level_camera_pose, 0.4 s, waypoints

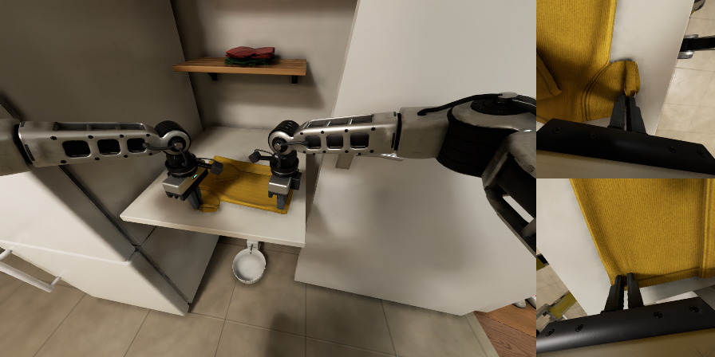R 39 390 350, 1 100 0, 29 0 96, 8. L -207 390 351, 0 100 0, -29 0 -96, 5. Base. Camera 1265, 0 64 76, 100 0 0
R510597338501600500529500596008 L448598338500600500471500404005 B500500500

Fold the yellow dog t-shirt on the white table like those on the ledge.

R510598339501600500529500596003 L449598339500600500471500404000
